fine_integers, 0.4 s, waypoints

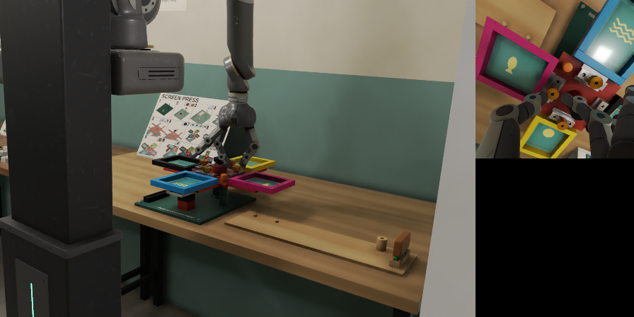R 536 50 941, 0 0 -100, -47 88 0, 24, tips 0 -25 176, 30 124 157, 0 22 178, -30 122 160. Base. Camera -595 -775 1267, 79 57 -22, 59 -80 5
53616,5024,94099,-7615,30460,12,2381,0,-2486,17592,3034,12443,15725,0,2226,17796,-3034,12181,15959,0,0,0

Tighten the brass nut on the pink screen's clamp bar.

53523,4863,93820,-19398,24712,9,1364,0,-1986,17592,3034,12455,15718,0,1744,17808,-3034,12549,15596,3,0,-4
